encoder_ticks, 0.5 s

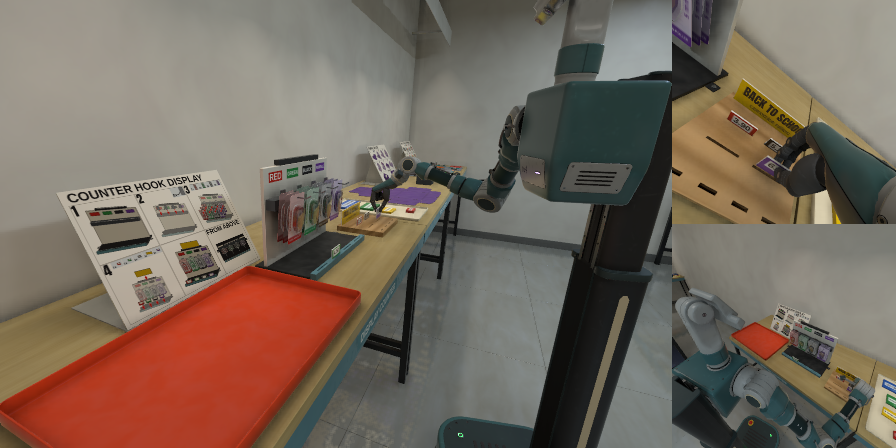R joints -5 46 32 88 50 -66 -11, 454 -575 69, 6 -1 -100, 97 -24 7, 0, tips 15 39 124, 24 53 125, 7 53 125, -10 41 58, -22 41 52. Torso joints 713. Base. Camera 394 792 400, 17 -94 -28, -98 -18 2
1992,2570,2414,3047,2619,1296,1924,0,15,39,124,24,53,125,7,53,125,-10,41,58,-22,41,52,713,0,0,2048

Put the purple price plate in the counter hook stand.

1983,2430,2487,3207,2390,1333,2206,0,16,50,119,23,47,123,6,47,122,-10,42,56,-22,42,51,713,0,0,2048
